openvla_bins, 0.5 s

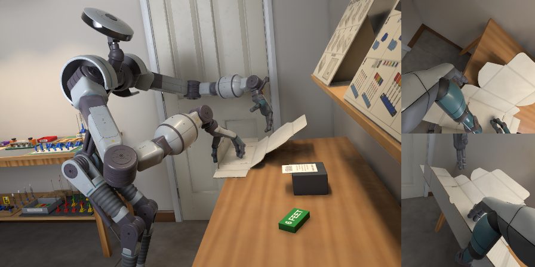R 127 107 1536, 11 96 26, 94 -19 29, 100, tips 22 -2 152, 30 118 155, 6 118 155. L 323 -76 1754, -38 62 -68, -66 -70 -27, 119, tips 21 14 152, 30 -128 154, 6 -130 154. Base. Camera 495, -13 -96 -23

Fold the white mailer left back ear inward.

128 128 128 128 128 128 221 128 128 128 128 128 128 128 128 128 135 153 124 118 88 147 255 128 128 128 128 128 128 128 128 128 128 128 128
